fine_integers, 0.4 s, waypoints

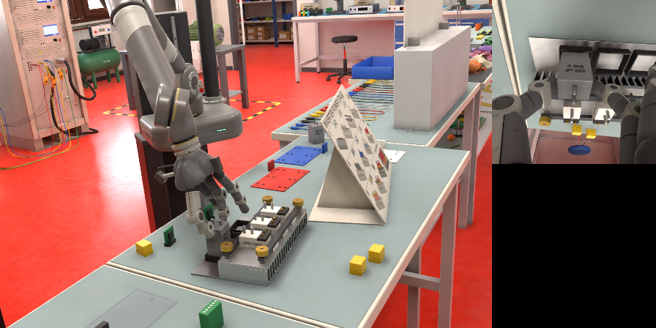R 620 -110 87, 19 18 -96, -69 72 0, 39, tips 0 -32 176, 30 106 172, 0 31 178, -30 94 176. Base. Camera 1642 -448 606, -87 36 -34, 41 91 -8
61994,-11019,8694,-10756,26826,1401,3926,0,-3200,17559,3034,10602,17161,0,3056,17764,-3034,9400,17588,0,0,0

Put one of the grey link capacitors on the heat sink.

61958,-11013,7769,-10752,26823,1399,2459,0,-897,16774,3034,10809,17036,0,-577,16278,-3034,9406,17582,-1,0,-1
